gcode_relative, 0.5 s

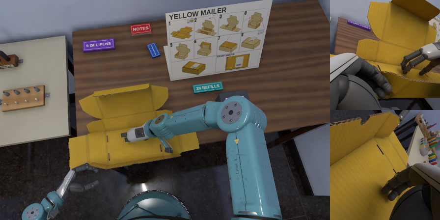R 446 -25 798, 24 2 -97, 0 100 2, 66, tips 15 7 124, 21 88 126, 4 86 125. L 310 153 823, -1 -90 -43, -100 1 0, 27, tips 15 -26 124, 21 -68 125, 4 -68 125. Base. Camera 209 -88 1736, 33 -7 -94, -17 -99 1

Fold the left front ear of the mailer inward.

T1 G91 G1 X0.0 Y0.0 Z0.0 A0.0 B0.0 C0.0 S63.9
T1 M100 (thumb) 1.2 0.5 -0.3
T1 M100 (index) -0.9 -2.2 -0.5
T2 G91 G1 X31.9 Y-45.7 Z-0.1 A0.0 B0.0 C0.0 S28.0
